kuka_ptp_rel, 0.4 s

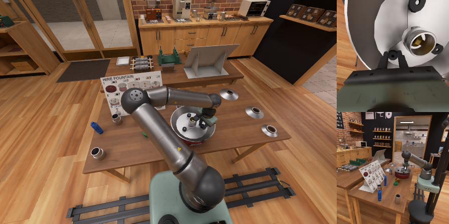R joints -44 65 -91 135 71 72 154, 356 -140 98, 0 -2 -100, 89 45 0, 26. Torso joints 443. Base. Camera 8 138 709, 63 -10 -77, -16 -99 0

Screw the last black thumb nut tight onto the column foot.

PTP_REL {A1 0.09, A2 -1.30, A3 0.75, A4 -0.21, A5 -0.87, A6 -1.21, A7 -11.26}
GRIP(41.4)
